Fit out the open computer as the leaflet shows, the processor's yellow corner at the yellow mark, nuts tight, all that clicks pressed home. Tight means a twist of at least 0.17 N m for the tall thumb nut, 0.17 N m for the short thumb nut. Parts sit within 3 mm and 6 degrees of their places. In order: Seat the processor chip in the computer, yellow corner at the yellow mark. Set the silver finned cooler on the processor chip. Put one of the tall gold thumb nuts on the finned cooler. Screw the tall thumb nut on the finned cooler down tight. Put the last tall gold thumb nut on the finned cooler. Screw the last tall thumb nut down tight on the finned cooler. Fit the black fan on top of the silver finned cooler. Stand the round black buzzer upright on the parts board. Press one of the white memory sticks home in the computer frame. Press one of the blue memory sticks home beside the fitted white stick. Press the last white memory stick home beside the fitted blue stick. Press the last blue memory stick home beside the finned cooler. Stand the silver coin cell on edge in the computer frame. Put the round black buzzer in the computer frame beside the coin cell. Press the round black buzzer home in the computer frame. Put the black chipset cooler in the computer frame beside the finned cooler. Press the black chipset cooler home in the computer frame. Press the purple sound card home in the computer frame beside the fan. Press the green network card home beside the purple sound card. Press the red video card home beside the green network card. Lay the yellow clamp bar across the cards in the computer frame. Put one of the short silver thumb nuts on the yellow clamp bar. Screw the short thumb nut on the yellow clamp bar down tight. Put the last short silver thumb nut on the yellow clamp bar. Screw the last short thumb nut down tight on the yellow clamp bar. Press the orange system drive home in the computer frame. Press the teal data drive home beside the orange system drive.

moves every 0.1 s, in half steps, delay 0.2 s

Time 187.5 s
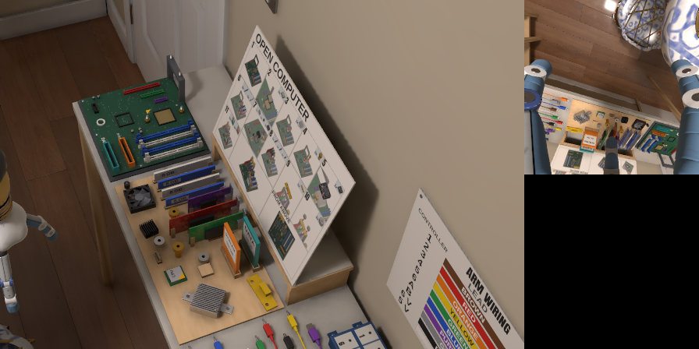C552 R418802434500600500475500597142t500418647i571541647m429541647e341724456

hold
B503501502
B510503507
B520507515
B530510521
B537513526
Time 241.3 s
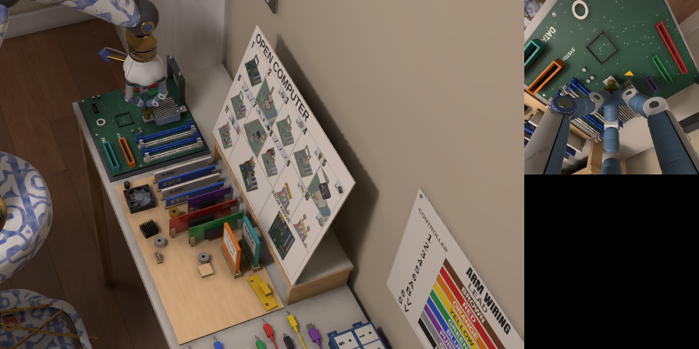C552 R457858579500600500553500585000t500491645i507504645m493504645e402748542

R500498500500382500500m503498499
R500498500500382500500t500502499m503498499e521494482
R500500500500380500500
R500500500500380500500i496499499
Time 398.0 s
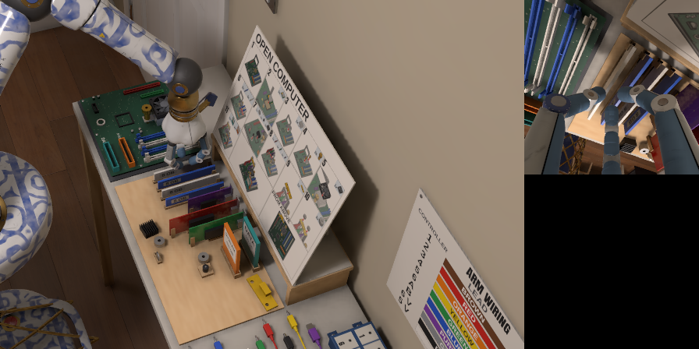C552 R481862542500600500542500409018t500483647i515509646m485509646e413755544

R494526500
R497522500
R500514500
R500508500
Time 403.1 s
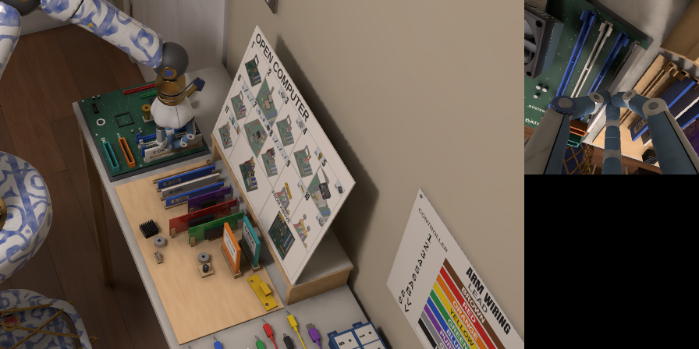C552 R474865555501600499541499409000t500490646i505505645m495505645e406757550

hold
hold
R500512500
R500516500
R500522500
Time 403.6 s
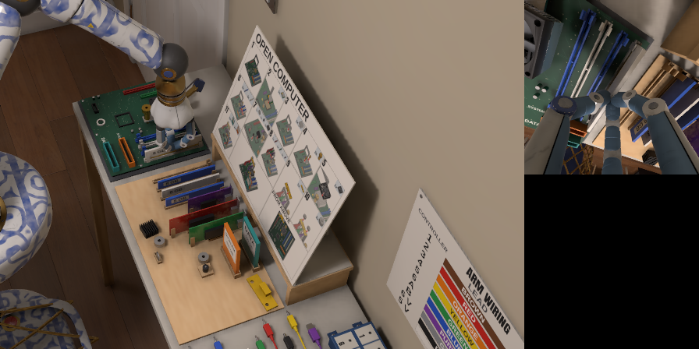C552 R474865555501600499541499409000t500491646i505505645m495505645e406758550

R500524500
R500522500
R500524500
hold
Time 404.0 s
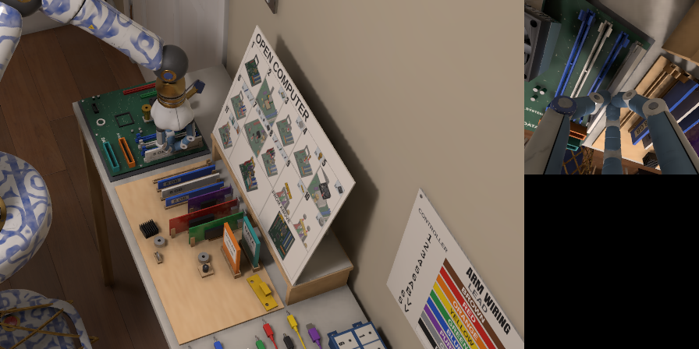C552 R474867555501600500541499409000t500491645i505505645m495505645e407758550

hold
R500516500
R499508498
R499502498
R500496500
hold
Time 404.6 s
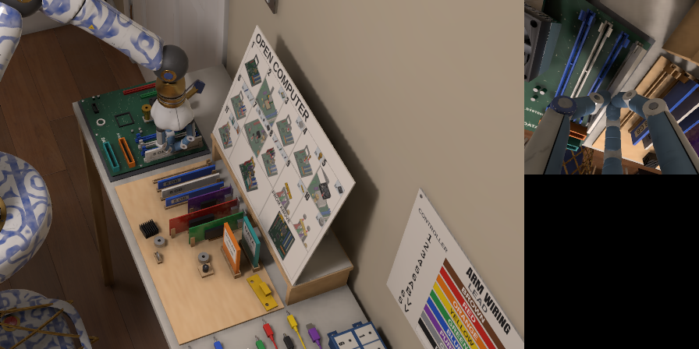C552 R474866555501600500541499409000t500491645i505505645m495505645e406758550

hold
R499504498
R500510500
R500516500
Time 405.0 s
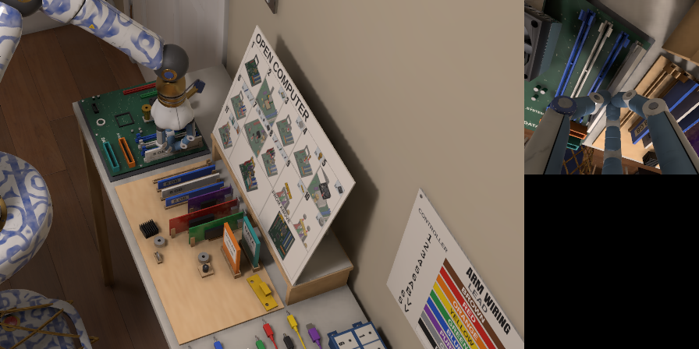C552 R474866555501600499541499409000t500491645i505505645m495505645e406758550

R500522500
R500526500
R500528500
hold
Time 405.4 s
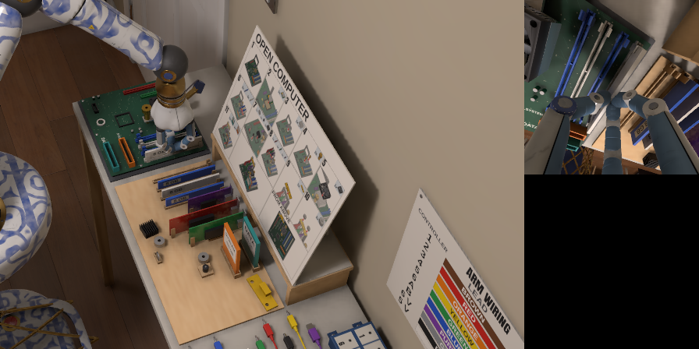C552 R474867555501600500541499409000t500491645i505505644m495505645e407758550

hold
R499518498
R499510498
R499502498
R500496500
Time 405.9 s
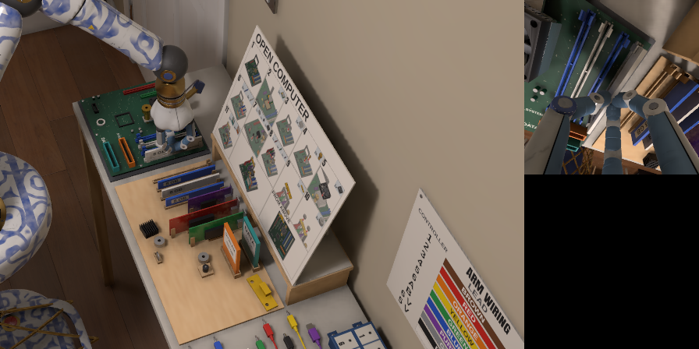C552 R474867555501600500541499409000t500491645i505505645m495505645e406758550

R500496500
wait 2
Rt500517490i480487484m520487484
R500500500t500500499i499500500m501500500
Rt500499500i501500500m499500500
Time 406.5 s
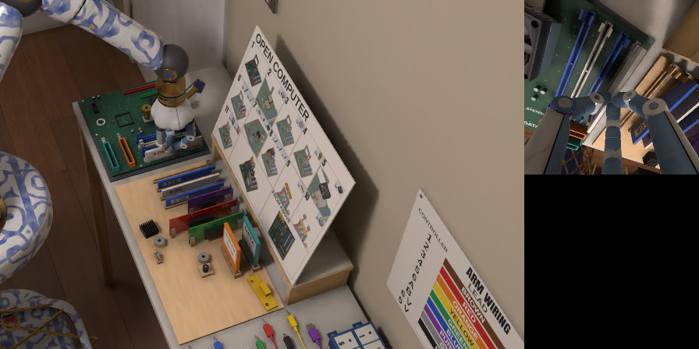C552 R474866555500600499541499409000t500491645i505505645m495505645e406758550

Rt500499500i501501500m499500500
Rt500499499i501500499m499500499
Rt500498499i502501499m499500499
Rm499500499
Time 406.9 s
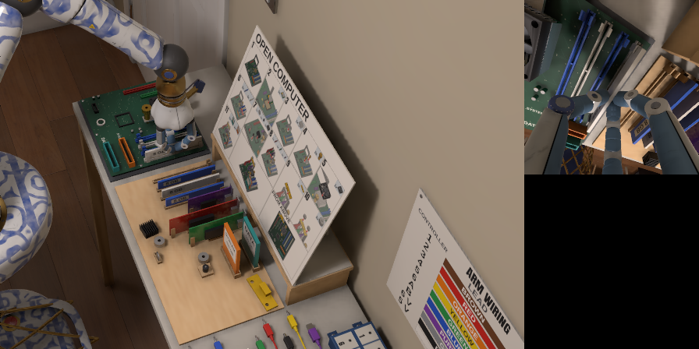C552 R474866555501600499541499409006t500488646i507507645m493507646e406758550

Ri501500500
R500490500
R499474498t500501500m499500500
R507458483t500499501i504501501m495502501
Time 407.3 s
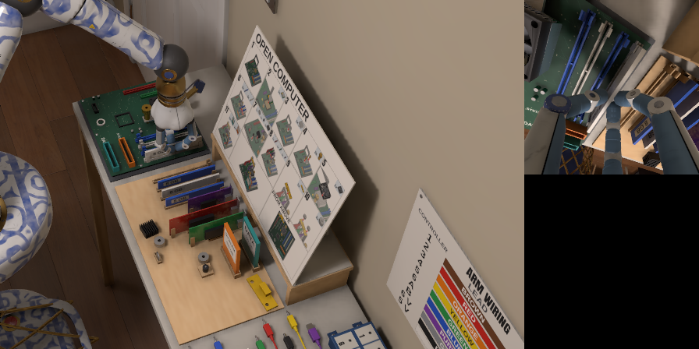C552 R474866555501600499541499409008t500486645i508508645m492507645e406758550

R522448455t500498501i505501501m494502501
R536458429501500502500t500497501i505501501m495501501
R540484415i504501501
R535510427t500498501e541504483
